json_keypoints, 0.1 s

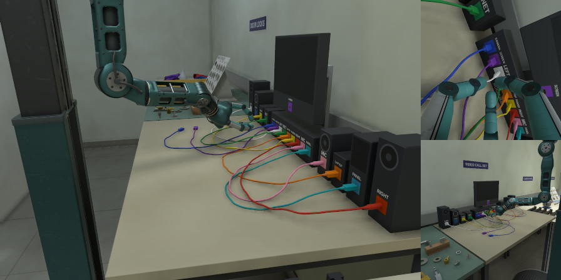R 498 115 926, 92 4 -38, 26 -80 54, 17, tips 0 -17 153, 14 8 152, -15 9 153. Base. Camera 84 -891 1210, 25 92 -30, 96 -27 -3
{"arm": {"points": [387.5, 110.4, 972.1, 493.6, 129.9, 916.4, 503.1, 100.6, 936.3], "thumb": [0.0, -16.6, 152.5], "index": [14.1, 8.1, 152.4], "middle": [-14.7, 8.5, 152.6]}, "base": [0.0, 0.0, 0.000]}

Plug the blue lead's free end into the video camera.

{"arm": {"points": [371.7, 132.7, 985.3, 467.4, 158.2, 915.0, 482.0, 130.8, 934.6], "thumb": [0.0, -16.5, 152.6], "index": [14.3, 8.8, 152.5], "middle": [-14.5, 8.5, 152.7]}}
